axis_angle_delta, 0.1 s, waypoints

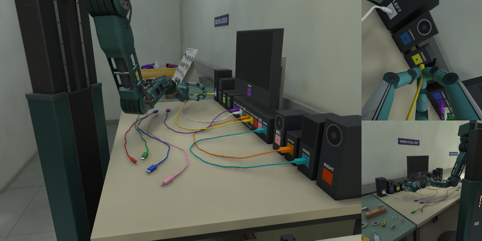R 192 562 934, 77 61 -18, 61 -62 50, 2, tips 0 -10 153, 9 5 154, -6 4 152. Base. Camera 564 -681 1210, -35 88 -30, 93 36 -3

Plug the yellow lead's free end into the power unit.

position: 2.4 2.8 -2.2; rotation: 0.30 -0.22 -0.93 6.3; gripper: 0.0; thumb: 0.0 0.9 -0.5; index: -1.0 -0.6 -0.5; middle: 0.4 -0.2 -0.3
base: 0.0 0.0 0.0
